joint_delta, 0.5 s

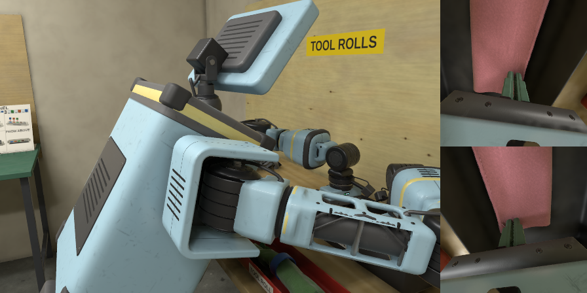R joints 109 44 -82 102 81 -90 -33, 526 -222 24, 2 1 -100, 100 -1 2, 3. L joints 117 7 -92 81 86 -87 -17, 521 -24 27, 0 0 -100, -100 2 0, 4. Torso joints 349. Base. Camera -155 -750 501, 38 89 -24, 92 -40 -2

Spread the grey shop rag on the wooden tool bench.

R494522501525499502504503 L503506487518504512513503 B500500500
